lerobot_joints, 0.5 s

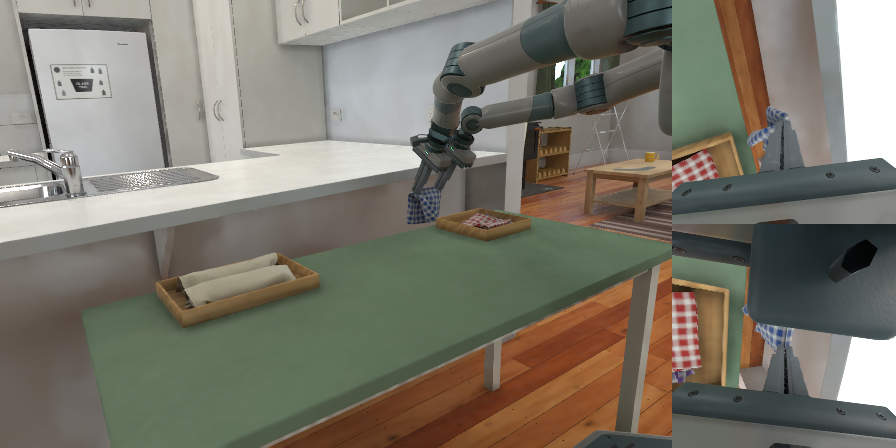R joints 72 16 -84 56 53 -58 -42, 883 -134 123, 51 2 -86, 86 0 51, 2. L joints 84 -5 -121 40 83 -44 -31, 880 -26 124, 52 -3 -86, 86 0 52, 2. Torso joints 739. Base. Camera -260 1013 413, 82 -51 -25, -54 -84 -5
{"right_j1.pos": 72.1, "right_j2.pos": 16.4, "right_j3.pos": -83.8, "right_j4.pos": 56.4, "right_j5.pos": 53.1, "right_j6.pos": -57.7, "right_j7.pos": -42.1, "right_grip.pos": 2, "left_j1.pos": 84.3, "left_j2.pos": -5.3, "left_j3.pos": -121.5, "left_j4.pos": 40.2, "left_j5.pos": 82.7, "left_j6.pos": -44.3, "left_j7.pos": -31.1, "left_grip.pos": 1, "t1.pos": 739.0, "forward.pos": 0.0, "left.pos": 0.0, "turn_left.pos": 0.0}

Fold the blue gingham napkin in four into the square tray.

{"right_j1.pos": 70.5, "right_j2.pos": 15.2, "right_j3.pos": -84.2, "right_j4.pos": 54.3, "right_j5.pos": 51.4, "right_j6.pos": -55.5, "right_j7.pos": -41.7, "right_grip.pos": 2, "left_j1.pos": 81.8, "left_j2.pos": -5.9, "left_j3.pos": -121.2, "left_j4.pos": 37.4, "left_j5.pos": 81.9, "left_j6.pos": -42.8, "left_j7.pos": -32.2, "left_grip.pos": 1, "t1.pos": 739.0, "forward.pos": 0.0, "left.pos": 0.2, "turn_left.pos": 0.0}
